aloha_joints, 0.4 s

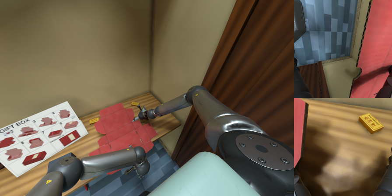R joints 73 43 -127 76 7 -16 -171, 694 -284 804, 71 21 -67, 32 -95 4, 126, tips 0 -101 126, 23 102 129, 0 102 129, -23 102 129. L joints 57 -11 -117 78 -63 -55 0, 381 -112 732, 45 -1 -89, 89 1 45, 126, tips 0 104 123, 23 -102 128, 0 -102 128, -23 -102 128. Torso joints 815. Base. Camera 125 -46 1550, 64 -39 -66, -52 -86 0
[0.987, -0.185, -2.036, 1.367, -1.097, -0.962, -0.004, 1.00, 0.000, 0.104, 0.123, 0.023, -0.102, 0.128, 0.000, -0.102, 0.128, -0.023, -0.102, 0.128, 1.265, 0.754, -2.212, 1.327, 0.120, -0.276, -2.993, 1.00, 0.000, -0.101, 0.126, 0.023, 0.102, 0.129, 0.000, 0.102, 0.129, -0.023, 0.102, 0.129, 0.815, 0.000, 0.000, 0.000]

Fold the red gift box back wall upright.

[0.989, -0.174, -2.024, 1.333, -1.076, -0.851, -0.068, 1.00, 0.000, 0.095, 0.129, 0.023, -0.102, 0.129, 0.000, -0.102, 0.129, -0.023, -0.102, 0.129, 1.391, 0.714, -2.153, 1.362, -0.359, -0.248, -2.752, 1.00, 0.000, -0.106, 0.120, 0.023, 0.102, 0.129, 0.000, 0.102, 0.129, -0.023, 0.102, 0.129, 0.814, 0.000, 0.000, 0.000]
